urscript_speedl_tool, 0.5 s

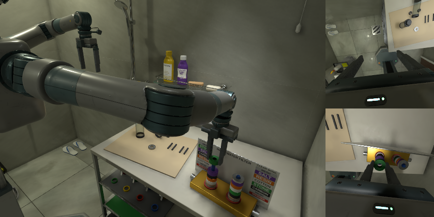R 218 503 614, 0 100 0, 75 0 -67, 40. L -420 233 1082, 0 100 0, 82 0 -57, 128. Base. Camera 678, 0 41 91, 100 -1 0

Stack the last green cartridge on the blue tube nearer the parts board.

speedl(in_tool([0.000, -0.002, 0.050, 0.00, 0.00, 0.00]), a=5) # right
rq_move(180) # right
speedl(in_tool([0.000, 0.000, 0.000, 0.00, 0.00, 0.00]), a=5) # left
rq_move(0) # left
set_base([0.000, 0.000, 0.000])
